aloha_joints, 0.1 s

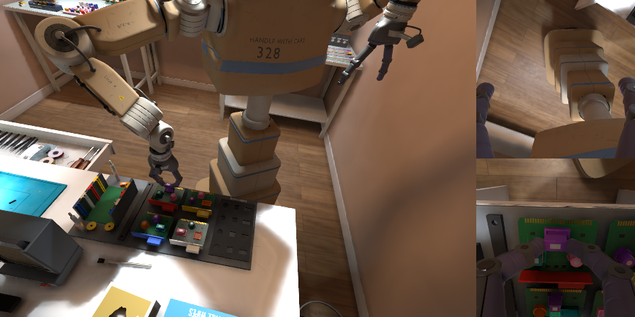R joints 55 77 -98 119 -54 -26 65, 196 -422 58, -1 1 -100, 52 86 0, 18, tips 0 -18 146, 0 17 146. L joints 143 20 -103 119 -69 46 -78, 281 144 438, 0 0 -100, 0 -100 0, 126, tips 0 75 146, 0 -74 147. Torso joints 567. Base. Camera 682 -431 689, -61 33 -72, 37 92 11
[2.503, 0.341, -1.801, 2.072, -1.198, 0.801, -1.357, 1.00, 0.000, 0.075, 0.146, 0.000, -0.074, 0.147, 0.967, 1.349, -1.717, 2.081, -0.947, -0.449, 1.139, 0.14, 0.000, -0.018, 0.146, 0.000, 0.017, 0.146, 0.567, 0.000, 0.000, 0.000]

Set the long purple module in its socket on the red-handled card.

[2.503, 0.341, -1.801, 2.072, -1.198, 0.801, -1.357, 1.00, 0.000, 0.075, 0.146, 0.000, -0.074, 0.147, 0.968, 1.346, -1.717, 2.080, -0.949, -0.449, 1.142, 0.03, 0.000, -0.002, 0.139, 0.000, -0.008, 0.135, 0.567, 0.000, 0.000, 0.000]
